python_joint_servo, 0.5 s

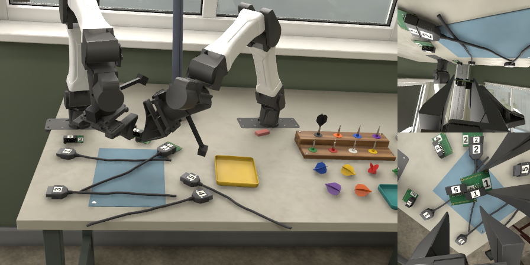R joints 14 10 97 78 84 52, 309 -187 913, -11 8 -99, 62 79 -1, 66. L joints 45 29 84 43 36 -65, 304 -108 896, -41 -73 -54, 86 -51 5, 39. Camera 1352 -203 1500, -86 18 -49, 16 98 8
right.servo_j([0.238, 0.171, 1.700, 1.358, 1.470, 0.901])
right.gripper.move(0.066)
left.servo_j([0.792, 0.506, 1.474, 0.753, 0.633, -1.133])
left.gripper.move(0.039)

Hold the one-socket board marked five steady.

right.servo_j([0.284, 0.135, 1.791, 1.288, 1.469, 0.956])
left.gripper.move(0.029)
